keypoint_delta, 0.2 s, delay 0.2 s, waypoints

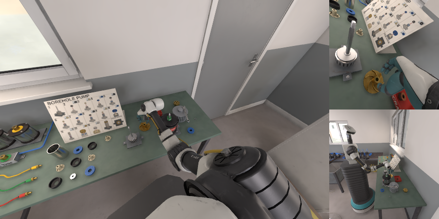R -151 642 510, -2 100 0, -91 -2 41, 36, tips 15 22 124, 24 72 125, 6 72 125, -10 40 66, -22 39 59. Base. Head -35 45. Camera 716, 0 71 70, 100 0 0

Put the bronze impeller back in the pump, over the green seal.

R499504499501500501501501501t500500501i499500500m500499500r500500500l501500499 B500500500
